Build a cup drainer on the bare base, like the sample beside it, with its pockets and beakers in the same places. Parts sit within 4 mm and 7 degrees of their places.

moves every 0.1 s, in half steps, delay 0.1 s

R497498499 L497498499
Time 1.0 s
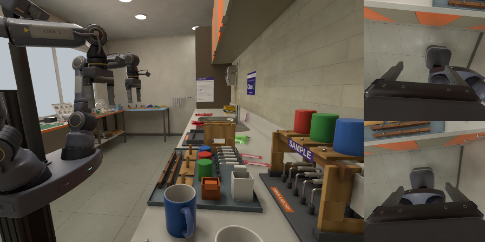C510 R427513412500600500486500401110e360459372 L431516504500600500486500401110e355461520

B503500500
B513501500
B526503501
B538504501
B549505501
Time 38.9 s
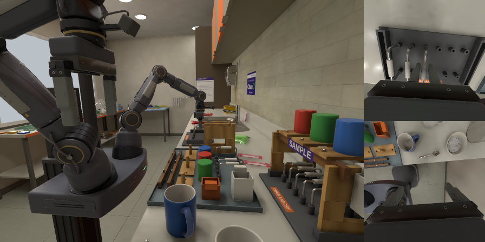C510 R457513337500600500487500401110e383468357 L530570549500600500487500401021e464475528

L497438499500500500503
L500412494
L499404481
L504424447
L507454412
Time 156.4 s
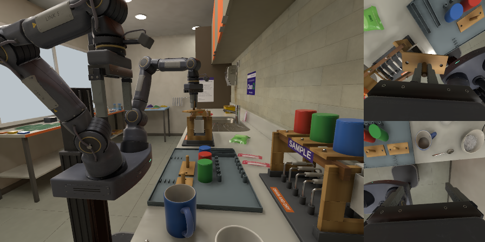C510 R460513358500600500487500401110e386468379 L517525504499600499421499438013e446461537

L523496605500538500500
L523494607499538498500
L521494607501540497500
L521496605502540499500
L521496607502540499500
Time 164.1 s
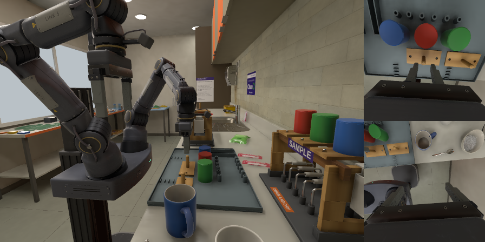C510 R460513358500600500487500401110e386468379 L503565427500600499486499401032e477472494

L498498507
hold
hold
hold
L499514503
L499532503500498500500
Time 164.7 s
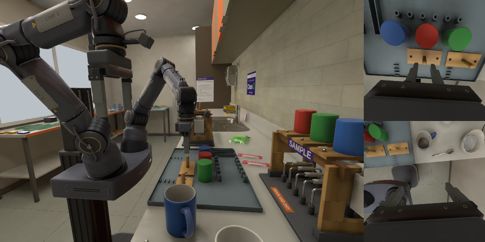C510 R460513358500600500487500401110e386468379 L503565428500600499486499401032e477472494

L499548503
L498552501
L498550501
L499540503
L499522503
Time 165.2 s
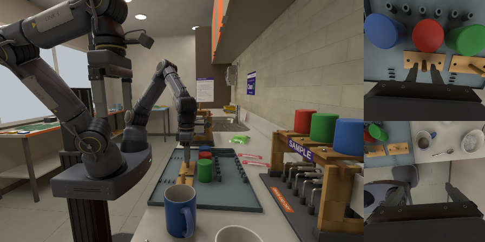C510 R460513358500600500487500401110e386468379 L503577428500600500487500401032e481475489

L497506503
hold
L499498503500500500468
hold
hold
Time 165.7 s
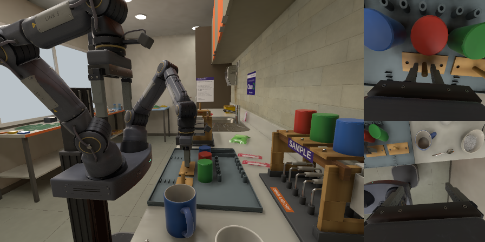C510 R460513358500600500487500401110e386468379 L503579428500600500487500401032e481476489

hold
hold
hold
hold
hold
L498470501
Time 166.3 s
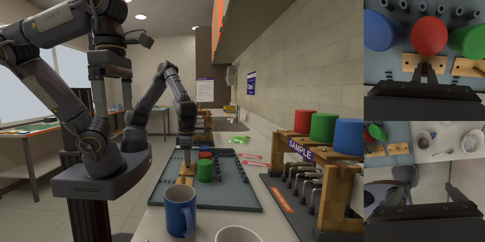C510 R460513358500600500487500401110e386468379 L503579428500600500487500401013e481476489

L498440501
L497410503
L501398513500506500500
L506404538500518500500
L512422566500530500500
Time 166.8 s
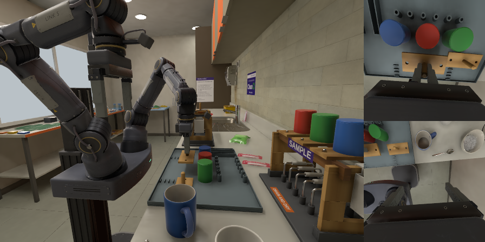C510 R460513358500600500487500401110e386468379 L503560429500600499484499401013e475469498

L516436586500536500500
L516440592500538500500
L517442596500538500500
L517446594503538501500
L518446594502538499500
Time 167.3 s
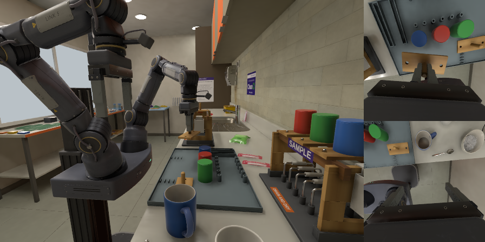C510 R460513358500600500487500401110e386468379 L508544451500600499454499411013e467464518

L519446595500540500500
L520450597500540500500
L520452597500538500500
L519458600502538499500
L519468602502538499500
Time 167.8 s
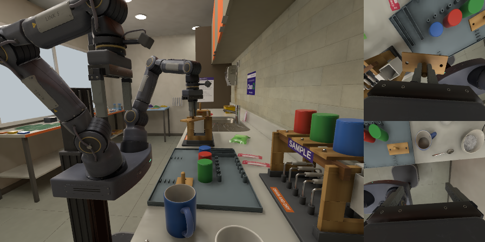C510 R460513358500600500487500401110e386468379 L514531476500600499426499433013e456462531

L520480604502538499500
L521486607500540500500
L520490610500540500500
L520490610500540500500
L521490607502538499500
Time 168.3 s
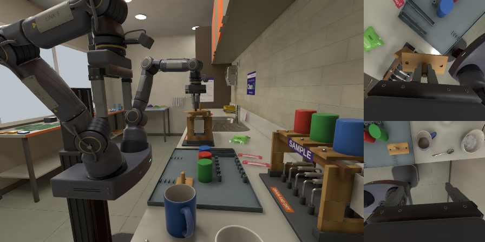C510 R460513358500600500487500401110e386468379 L519527500499600499409499459013e450462536

L521490607502538499500
L521490607502540499500
L521490607500540500500
L521490607500538500500
L519496602502536499500
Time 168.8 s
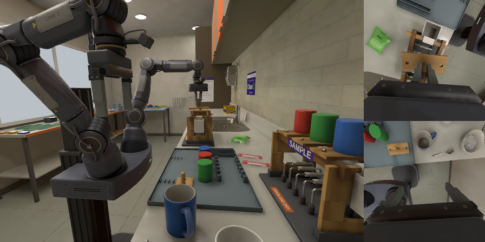C510 R460513358500600500487500401110e386468379 L525524528499600499400499492013e448463540

L514514576502528499500
L506532545502518499500
L503528518
hold
hold
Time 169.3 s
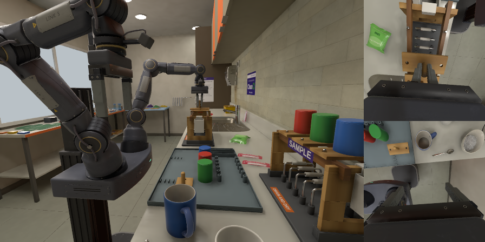C510 R460513358500600500487500401110e386468379 L529529545499600500401499513013e451464542

hold
hold
L497498499
L497498497
hold
hold
